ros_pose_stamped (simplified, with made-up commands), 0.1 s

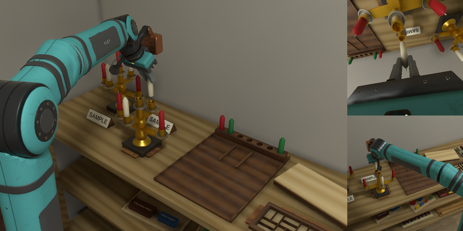R 661 345 251, 50 6 -87, -12 99 0, 17. Camera -80 -537 782, 60 62 -51, 71 -70 -2
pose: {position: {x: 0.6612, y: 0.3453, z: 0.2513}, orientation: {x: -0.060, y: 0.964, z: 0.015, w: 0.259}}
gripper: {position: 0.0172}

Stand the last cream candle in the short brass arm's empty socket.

pose: {position: {x: 0.6615, y: 0.3441, z: 0.2348}, orientation: {x: -0.060, y: 0.964, z: 0.014, w: 0.259}}
gripper: {position: 0.0004}
